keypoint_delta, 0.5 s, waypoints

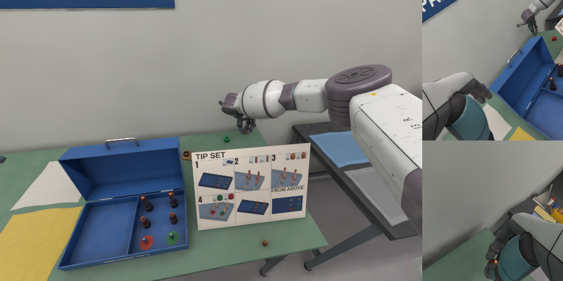R 200 588 742, 6 100 0, 87 -5 49, 5, tips 22 43 153, 30 69 154, 6 69 154. L -553 292 196, -1 100 1, -28 1 -96, 119, tips 22 14 152, 30 -130 154, 6 -130 154. Base. Head -10 42. Camera 649, 0 67 74, 100 0 0

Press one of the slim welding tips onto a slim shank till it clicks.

R500373492502499502492501497t501508498i499496499m500497499 L500500500
